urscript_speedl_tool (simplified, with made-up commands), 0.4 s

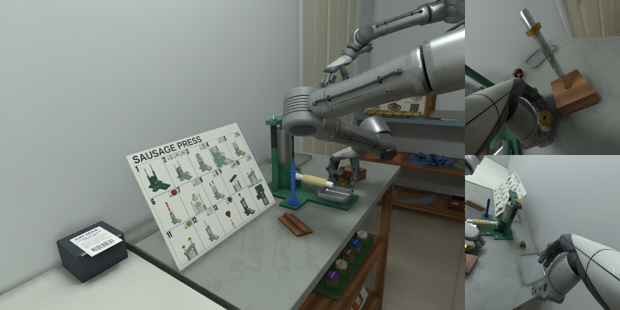R 431 149 1308, 0 100 0, -100 0 -8, 45, tips 14 20 134, 25 81 135, 7 81 135, -11 43 71. L 381 443 1027, 0 100 0, 62 0 -78, 49, tips 13 -18 134, 26 -83 135, 7 -83 135, -11 -44 71. Base. Camera 1202, -2 30 96, 100 7 0

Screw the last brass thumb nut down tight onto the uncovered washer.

right: speedl(in_tool([0.000, 0.000, 0.000, 0.00, 0.00, 0.00]), a=5)
right: rq_move(146)
right: set_thumb([0.000, 0.000, 0.000])
right: set_index([0.000, 0.000, 0.000])
right: set_middle([0.000, 0.000, 0.000])
right: set_ring([0.000, 0.000, 0.000])
left: speedl(in_tool([0.000, 0.000, 0.003, 0.00, 0.00, 0.00]), a=5)
left: rq_move(145)
left: set_thumb([0.002, -0.009, 0.000])
left: set_index([0.000, 0.009, 0.000])
left: set_middle([0.001, 0.009, 0.000])
left: set_ring([0.000, 0.000, 0.000])
set_base([0.000, 0.000, 0.000])
